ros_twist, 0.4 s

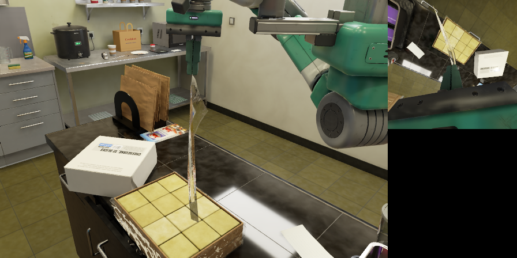R 339 -77 490, 3 0 -100, 100 -7 3, 1. Base. Camera 323 549 641, 2 -90 -43, -100 -3 1

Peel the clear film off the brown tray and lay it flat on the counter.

twist: {linear: {x: 0.000, y: 0.000, z: 0.073}, angular: {x: 0.00, y: 0.00, z: 0.00}}
gripper: {position: 0.000}
cmd_vel: {linear: {x: 0.000, y: 0.000}, angular: {z: 0.000}}
